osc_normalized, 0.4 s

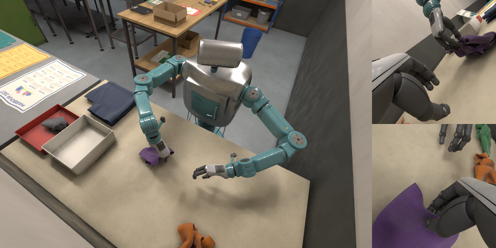R 609 -7 885, -6 -28 -96, 22 93 -28, 6, tips 16 40 122, 21 60 125, 4 61 124. L 587 215 872, 33 -42 -85, -52 67 -53, 40, tips 15 -19 124, 21 -74 125, 4 -75 125. Base. Camera 923 282 1684, -55 -29 -79, -54 84 7

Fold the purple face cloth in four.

[-0.026, -0.110, 0.125, 0.093, -0.020, 0.000, 1.00, -0.005, 0.006, -0.004, -0.003, -0.008, -0.002, 0.000, -0.008, -0.003, 0.000, 0.000, 0.000, 0.000, 0.000, 0.000, 0.17, 0.000, 0.000, 0.000, 0.000, 0.000, 0.000, 0.000, 0.000, 0.000, 0.000, 0.000, 0.000]
